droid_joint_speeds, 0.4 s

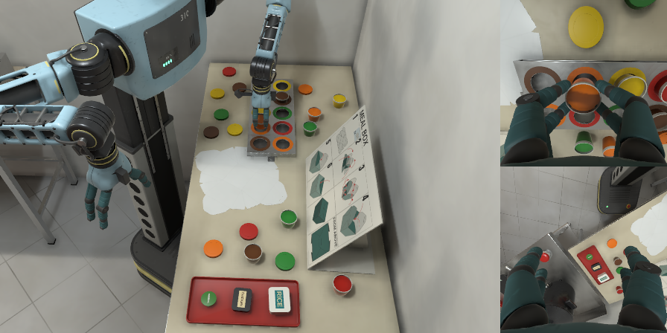R joints 85 114 -72 139 101 -97 -64, 269 -393 373, 0 0 -100, 0 100 0, 112, tips 19 -66 131, 19 66 131, -19 66 131, -19 -66 131. L joints 47 76 -107 132 36 -59 15, 218 263 67, 0 0 -100, -52 85 0, 33, tips 19 24 130, 19 -25 130, -19 -26 131, -19 25 131. Torso joints 896. Base. Camera 809 -693 1134, -36 54 -76, 83 56 0

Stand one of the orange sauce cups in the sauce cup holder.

[0.00, 0.00, 0.00, 0.00, 0.00, 0.00, 0.00, 0.00, 0.000, 0.000, 0.000, 0.000, 0.000, 0.000, 0.000, 0.000, 0.000, 0.000, 0.000, 0.000, -0.02, -0.02, -0.01, -0.04, -0.02, 0.03, 0.01, 0.84, 0.000, 0.000, 0.000, 0.000, 0.000, 0.000, 0.000, 0.000, 0.000, 0.000, 0.000, 0.000, 0.000, 0.000, 0.000, 0.000]
